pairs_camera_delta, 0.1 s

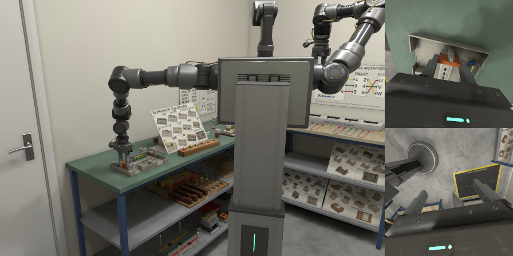R 639 -288 1478, 1 97 25, 65 -20 73, 110. L -372 194 1599, 2 97 26, -76 -15 63, 49. Base. Camera 635, -1 -97 -25

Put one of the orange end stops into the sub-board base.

R: position x=+0 y=+0 z=+0 | L: position x=+0 y=+13 z=+3 rotation rx=+0.1 ry=+0.0 rz=+0.1 grip=-10 | base forward=+0 left=+0 turn_left=+0.0
